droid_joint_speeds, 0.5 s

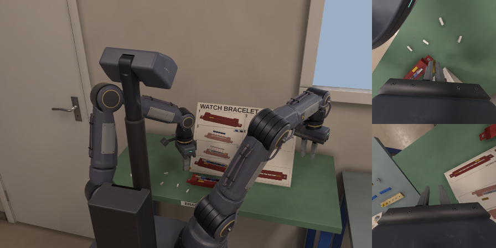R joints 32 8 7 77 -19 87 -1, 383 -473 180, 0 0 -100, 41 91 0, 23. L joints -45 28 -4 103 -15 63 -3, 357 -11 65, 0 0 -100, 78 62 0, 5. Torso joints 483. Base. Camera -766 -379 887, 84 27 -47, 29 -96 -3

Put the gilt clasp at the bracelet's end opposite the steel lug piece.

[0.00, 0.00, 0.00, 0.00, 0.00, 0.00, 0.00, 0.79, -0.12, 0.36, 0.24, -0.42, -0.04, 0.13, -0.34, 1.00, 0.000, 0.000, 0.000, 0.000]
